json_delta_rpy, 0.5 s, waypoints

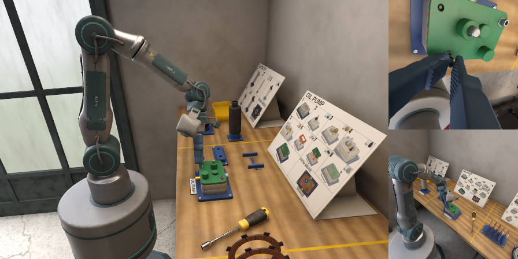R 372 -74 89, -11 -41 -91, -22 -88 42, 8. Base. Camera 236 -830 569, 15 90 -42, 98 -20 -7

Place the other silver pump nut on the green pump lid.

{"arm": {"position": {"x": 3.8, "y": -4.8, "z": -3.9}, "rotation": {"roll": -0.6, "pitch": -0.3, "yaw": 2.5}, "grip": 0.07}, "base": {"forward": 0.0, "left": 0.1, "turn_left": 0.0}}
